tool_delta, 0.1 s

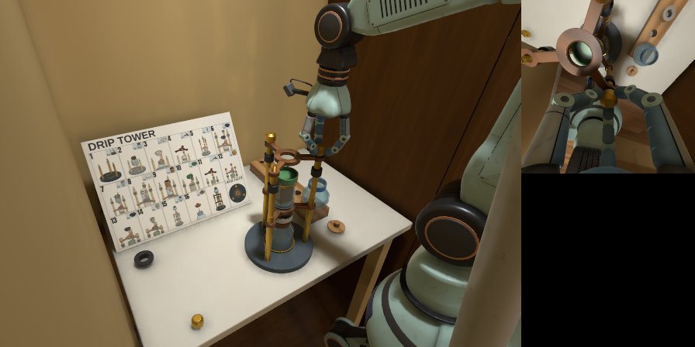R 147 340 608, -1 100 0, 87 1 49, 20, tips 0 -17 146, 16 9 146, -16 10 146. Base. Camera 659, 2 56 83, 100 -4 0

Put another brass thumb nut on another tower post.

R501500501500500555485t500511495i482492491m515490491 B500500500
